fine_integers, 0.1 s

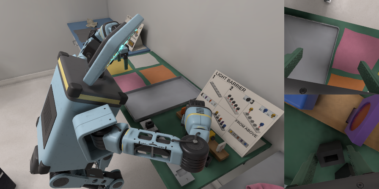R 527 -267 32, -1 -1 -100, 65 -76 1, 59. L 346 236 284, 1 0 -100, 1 100 0, 110. Base. Camera 4 -721 830, 35 70 -62, 89 -45 0
52706,-26706,3230,29366,10850,-200,5870,34562,23593,28425,111,31342,-76,11000,0,0,0

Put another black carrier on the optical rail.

52711,-26701,3247,29414,10722,-203,5270,34554,23573,28421,115,31340,-74,11000,0,7,1
